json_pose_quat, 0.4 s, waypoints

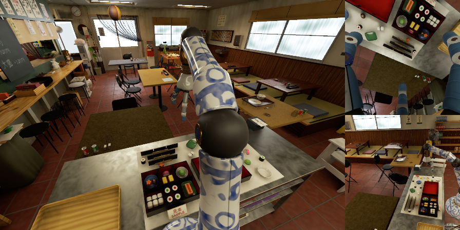R 465 -93 1317, 0 0 -100, 5 100 0, 142, tips 0 -79 147, 68 40 147, -68 40 147. Base. Camera 24 122 1598, 79 -27 -55, -32 -95 0
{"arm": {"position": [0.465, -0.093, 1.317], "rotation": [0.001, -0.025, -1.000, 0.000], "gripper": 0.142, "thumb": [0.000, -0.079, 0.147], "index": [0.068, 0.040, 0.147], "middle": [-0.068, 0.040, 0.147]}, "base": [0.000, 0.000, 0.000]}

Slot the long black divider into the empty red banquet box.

{"arm": {"position": [0.513, -0.077, 1.232], "rotation": [-0.001, -0.177, -0.984, 0.001], "gripper": 0.110, "thumb": [0.000, -0.065, 0.147], "index": [0.052, 0.030, 0.147], "middle": [-0.052, 0.030, 0.147]}}
